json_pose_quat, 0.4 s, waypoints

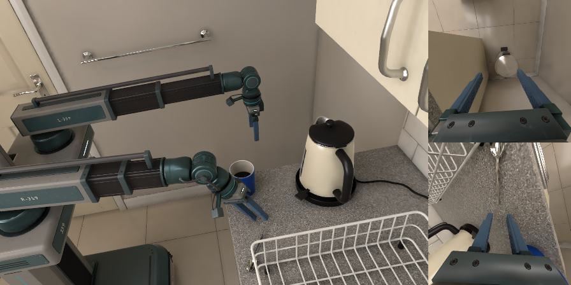R 713 -260 35, 52 -12 -85, -71 49 -50, 32. L 793 170 -2, 0 0 -100, 0 100 0, 80. Camera 622 -814 801, 1 77 -64, 98 -12 -14
{"right": {"position": [0.713, -0.260, 0.035], "rotation": [0.203, -0.467, 0.840, -0.186], "gripper": 0.032}, "left": {"position": [0.793, 0.170, -0.002], "rotation": [0.001, 0.000, -1.000, 0.000], "gripper": 0.080}}

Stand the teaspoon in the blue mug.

{"right": {"position": [0.713, -0.287, 0.035], "rotation": [-0.011, -0.459, 0.844, -0.279]}}
